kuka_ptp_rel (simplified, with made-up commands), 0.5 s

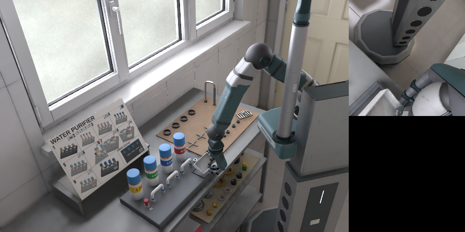R joints -93 43 115 22 -128, 71 438 71, 45 39 -80, -60 -52 -60, 0, tips 15 39 124, 21 53 125, 4 53 125. Torso joints 695. Base. Camera -1021 770 1166, 81 -13 -57, -20 -98 -6

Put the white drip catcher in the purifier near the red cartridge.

PTP_REL {A1 0.18, A2 1.74, A3 0.10, A4 -1.78, A5 -3.81}
